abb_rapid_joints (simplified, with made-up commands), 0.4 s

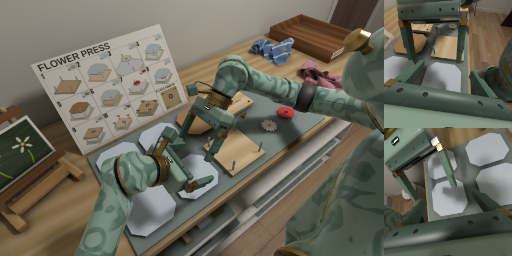R joints 78 14 -54 102 -129 99 -39, 485 76 111, -8 66 -75, 99 -5 -14, 110. L joints 58 56 -38 127 -101 76 -62, 447 112 108, 5 -80 -59, -99 4 -14, 110. Torso joints 184. Base. Camera 173 319 595, 55 -41 -73, -63 -78 -3
T_ROB_R: MoveAbsJ [77.6,14.0,-53.8,102.3,-129.4,99.2,-38.8], v10, fine, tool0;
T_ROB_R: g_MoveTo 110.0;
T_ROB_L: MoveAbsJ [57.7,55.6,-38.3,127.0,-100.6,75.9,-62.4], v10, fine, tool0;
T_ROB_L: g_MoveTo 110.0;
Set_torso [184.4];
Set_base [0.0,0.0,0.0];

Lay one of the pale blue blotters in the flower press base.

T_ROB_R: MoveAbsJ [74.3,11.7,-56.7,99.3,-131.8,94.5,-39.0], v150, fine, tool0;
T_ROB_L: MoveAbsJ [53.0,55.0,-40.8,126.0,-103.1,71.7,-64.5], v100, fine, tool0;
Set_base [-0.2,-0.1,0.0];
